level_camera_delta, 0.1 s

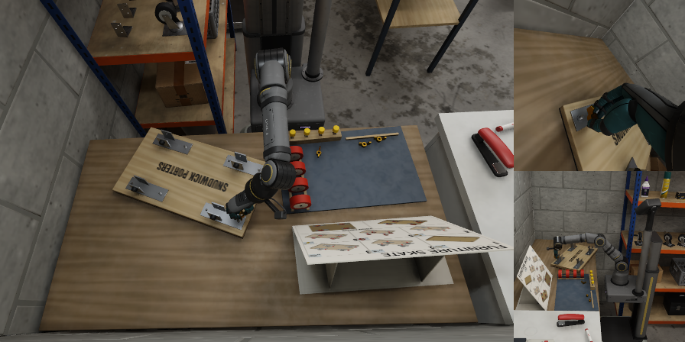R -86 796 258, 0 100 1, -98 0 -18, 8, tips 12 27 104, 20 49 105, 5 48 105. Base. Camera 890, -5 90 44, 100 5 0

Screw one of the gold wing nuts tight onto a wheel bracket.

R485528497500501500492t501510497i499494498m500495498 B500500500
